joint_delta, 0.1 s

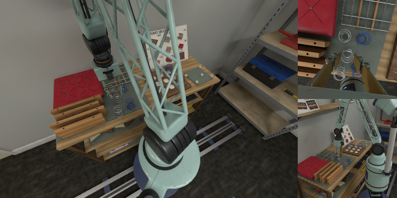R joints 18 21 143 1 16 13, 458 -136 107, 0 1 -100, -53 -85 -1, 54. Torso joints 108. Base. Head -58 54. Camera 19 148 687, 31 -50 -81, -85 -53 0

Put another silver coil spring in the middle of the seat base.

R560488504483510458488 B500500500
